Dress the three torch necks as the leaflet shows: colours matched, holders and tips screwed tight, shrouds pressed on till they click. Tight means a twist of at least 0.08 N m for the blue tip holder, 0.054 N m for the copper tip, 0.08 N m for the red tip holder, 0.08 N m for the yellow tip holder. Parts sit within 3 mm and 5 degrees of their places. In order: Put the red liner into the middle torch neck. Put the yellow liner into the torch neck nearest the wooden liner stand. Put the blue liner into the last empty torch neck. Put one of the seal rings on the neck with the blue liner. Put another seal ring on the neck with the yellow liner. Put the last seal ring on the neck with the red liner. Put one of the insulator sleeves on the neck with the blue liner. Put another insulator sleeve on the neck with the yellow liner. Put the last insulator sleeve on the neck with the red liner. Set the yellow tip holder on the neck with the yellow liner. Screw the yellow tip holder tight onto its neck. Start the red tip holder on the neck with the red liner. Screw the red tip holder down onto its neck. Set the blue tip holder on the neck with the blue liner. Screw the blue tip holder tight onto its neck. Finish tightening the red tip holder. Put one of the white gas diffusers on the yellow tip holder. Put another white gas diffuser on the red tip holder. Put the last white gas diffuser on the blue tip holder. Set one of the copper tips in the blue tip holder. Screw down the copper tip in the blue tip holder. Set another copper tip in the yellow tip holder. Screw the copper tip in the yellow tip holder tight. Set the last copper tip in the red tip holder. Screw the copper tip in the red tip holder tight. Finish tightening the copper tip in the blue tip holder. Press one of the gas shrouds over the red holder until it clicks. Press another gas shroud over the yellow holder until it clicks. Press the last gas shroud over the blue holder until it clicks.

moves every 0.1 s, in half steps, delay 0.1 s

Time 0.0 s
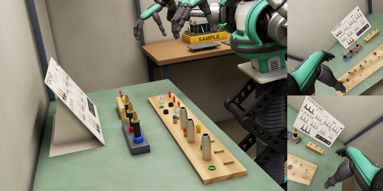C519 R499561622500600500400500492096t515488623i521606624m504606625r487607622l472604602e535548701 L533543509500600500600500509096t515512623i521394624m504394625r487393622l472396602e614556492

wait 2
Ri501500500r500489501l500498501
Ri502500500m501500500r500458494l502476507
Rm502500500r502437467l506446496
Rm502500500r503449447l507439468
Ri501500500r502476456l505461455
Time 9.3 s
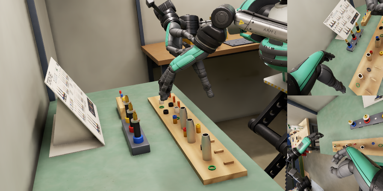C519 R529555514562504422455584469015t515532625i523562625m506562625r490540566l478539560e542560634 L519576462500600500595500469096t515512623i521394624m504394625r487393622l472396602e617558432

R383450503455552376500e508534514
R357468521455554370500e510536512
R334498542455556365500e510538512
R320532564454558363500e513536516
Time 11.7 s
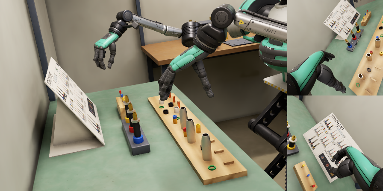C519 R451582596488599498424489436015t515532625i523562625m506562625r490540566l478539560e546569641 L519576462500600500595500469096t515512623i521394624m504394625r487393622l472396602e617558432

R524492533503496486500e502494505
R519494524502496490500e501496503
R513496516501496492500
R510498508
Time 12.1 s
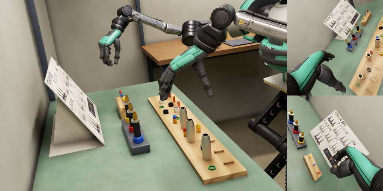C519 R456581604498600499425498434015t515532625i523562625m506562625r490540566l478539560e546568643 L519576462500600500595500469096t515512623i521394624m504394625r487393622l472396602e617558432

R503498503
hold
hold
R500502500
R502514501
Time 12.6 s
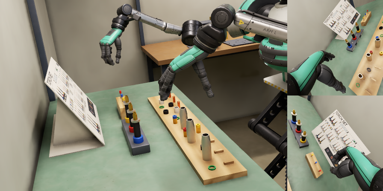C519 R457581605500600500426500433015t515532625i523562625m506562625r490540566l478539560e546568643 L519576462500600500595500469096t515512623i521394624m504394625r487393622l472396602e617558432

R501532503
R500560504
R500580506500498500500
R502582507
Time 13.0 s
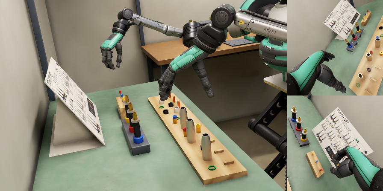C519 R457588605500600500426500433015t515532625i523562625m506562625r490540566l478539560e548571644 L519576462500600500595500469096t515512623i521394624m504394625r487393622l472396602e617558432

R502572505
R501556503
R501540503
R501522503
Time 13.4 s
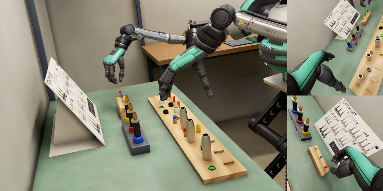C519 R458603606500600500426500432015t515532625i523562625m506562625r490540566l478539560e551578646 L519576462500600500595500469096t515512623i521394624m504394625r487393622l472396602e617558432

hold
R500500500
hold
hold
Lm500501500
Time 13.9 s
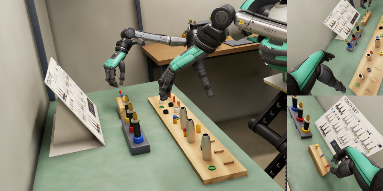C519 R458606606500600500426500433015t515532625i523562625m506562625r490540566l478539560e551579646 L519576462500600500595500469096t515512623i521394624m504394625r487393622l472396602e617558432

Li498500500m500515500r500508501l500501501
Li496500500m500547485r500538496l502520507
Li495500500m501555465r502563471l505552498
Lm502542453r502554450l507563471
Li498500500m502518464r502527451l505542452
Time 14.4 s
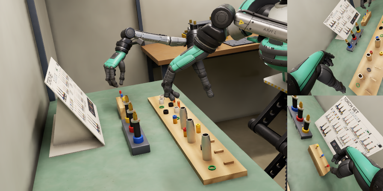C519 R458606606500600500426500433015t515532625i523562625m506562625r490540566l478539560e551579646 L519576462500600500595500469081t515512623i517394624m504439611r487433616l474419609e617558432

Lr501505473l502513461
Ll500500482
Lr501500498
R503504499t500503499 Lm500500499r500500498l501500498
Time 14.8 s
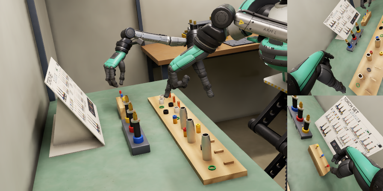C519 R458606606500600500426500433015t515532625i523562625m506562625r490540566l478539560e551579646 L519576462500600500595500469072t515512623i516395624m506456575r490460568l478461562e617558432

R503510497t500505499i500499500m500499500r500501498l501500498
R505520498t500502499i500501500m501500500r500501500l501500500
R507528498t500503499i500499500m500499500r500500499l500500499
R507530498r500500498l500500498
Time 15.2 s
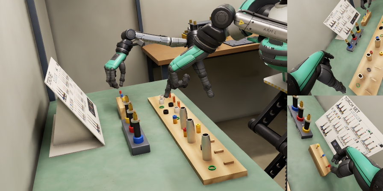C519 R458608606500600500426500433011t515535624i523561625m506562625r490541565l479539559e552580646 L519576462500600500595500469072t515512623i516395624m506456574r490460566l479461560e617558432

R503524499t500502500r500500497
R501518498r500500497l500500498
R500512500r500501498l500501498
R500506500t499496501m500499500r500500502l500500502
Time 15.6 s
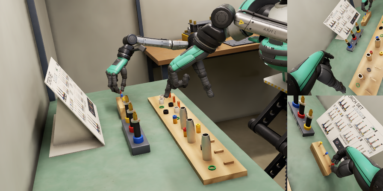C519 R459613606500600500426500433009t516537623i523561625m506561625r490540562l479539557e553583647 L519576462500600500595500469072t515512623i516395624m506456574r490460566l479461560e617558432

Rr500499503l501499503
hold
Rt500502500i500498500m500498500r500500502l500500502
Rt500505500i500496500m500496500
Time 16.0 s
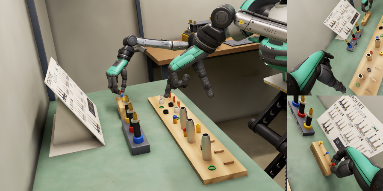C519 R459614606500600500426500432012t515534624i523561625m506560625r490540565l479539559e553583647 L519576462500600500595500469072t515512623i516395624m506456574r490460566l479461560e617558432

hold
Rt500504500i500496500m500496500
Rt500504500i500496500m500496500
Rt500501500i500496500m500496500
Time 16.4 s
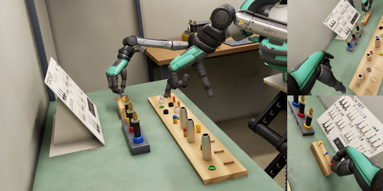C519 R459614606500600500426500432004t515538624i523557625m506556625r490540566l478539560e553583647 L519576462500600500595500469072t515512623i516395624m506456574r490460566l479461560e617558432

Rt500502499i500499500m501500500
Rt501505498i500499499m500500499r500500498l500500498
Rr500500497
Rt501506499i499497499m500497499l501500497
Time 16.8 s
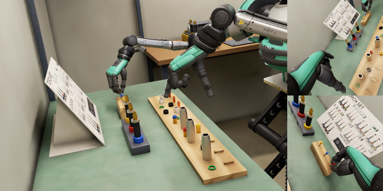C519 R459614606500600500426500432002t515539624i524556626m507555625r490540565l478539559e553583647 L519576462500600500595500469072t515512623i516395624m506456574r490460566l479461560e617558432

Rt500505499r500500497
Rt500504499r500501498l501501498
Rl500501498
R500496500
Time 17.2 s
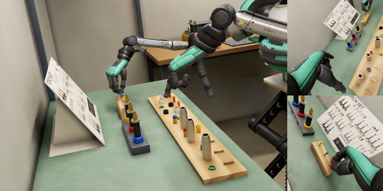C519 R459614606500600500426500432001t515539624i524556626m507554625r490541562l479540556e553583647 L519576462500600500595500469072t515512623i516395624m506456574r490460566l479461560e617558432

R500484500
R500466500
R502436501
R501414496
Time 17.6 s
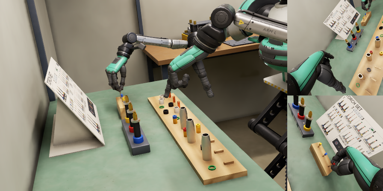C519 R459610606500600500426500433001t515539624i524556626m507554625r490541561l479540555e553582647 L519576462500600500595500469072t515512623i516395624m506456574r490460566l479461560e617558432

R504408482
R507416464
R513430443e480470484
R518446425e481478478
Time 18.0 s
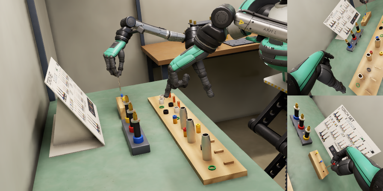C519 R460592601500600500426500433001t515539624i524556626m507554625r490541561l479540555e549576645 L519576462500600500595500469072t515512623i516395624m506456574r490460566l479461560e617558432

R520458413501500498500
R521462405
R522468402
R523474400
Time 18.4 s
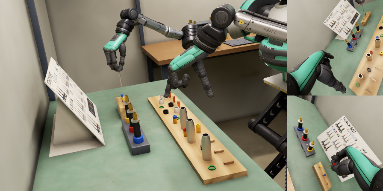C519 R464583582500600500426500433001t515539624i524556626m507554625r490541561l479540555e545572638 L519576462500600500595500469072t515512623i516395624m506456574r490460566l479461560e617558432

R523474400
R524476398
R522476397
R524478398
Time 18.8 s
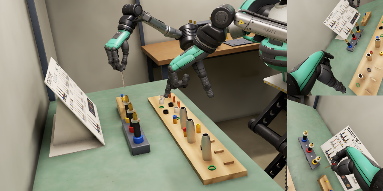C519 R469578561501600500426501433001t515539624i524556626m507554625r490541561l479540555e541570627 L519576462500600500595500469072t515512623i516394624m506456574r490460566l479461560e617558432

R524480398
R523486400
R522494403
R520502413
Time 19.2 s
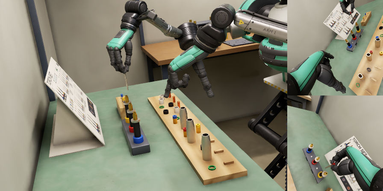C519 R473574539501600500426501433001t515539624i524556626m507554625r490541561l479540555e539566613 L519576462500600500595500469072t515512623i516395624m506456574r490460566l479461560e617558432

R517514434e501492464
R510520457e501498479
R505514481e502504490
R503506493
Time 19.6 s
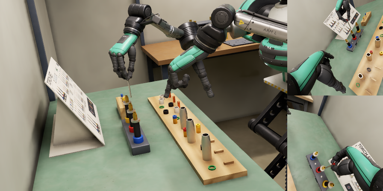C519 R476577527501600500426501433001t515539624i524556626m507554625r490541561l479540555e539564605 L519576462500600500595500469072t515512623i516395624m506456574r490460566l479461560e617558432

hold
hold
hold
R499500502
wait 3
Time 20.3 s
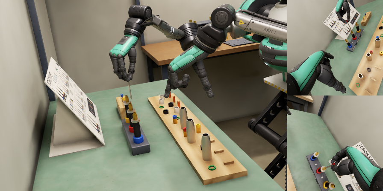C519 R476578526500600500426500433001t515539624i524556626m507554625r490541561l479540555e539565604 L519576462500600500595500469072t515512623i516395624m506456574r490460566l479461560e617558432

R496508505497500503500
R490516509494500504500
R493516508
R497508503
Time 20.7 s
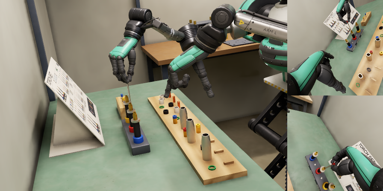C519 R475580527499600497426497433001t515539624i524556626m507554625r490541561l479540555e539567606 L519576462500600500595500469072t515512623i516395624m506456574r490460566l479461560e617558432

R500504500
hold
hold
hold
R502502501499500502500
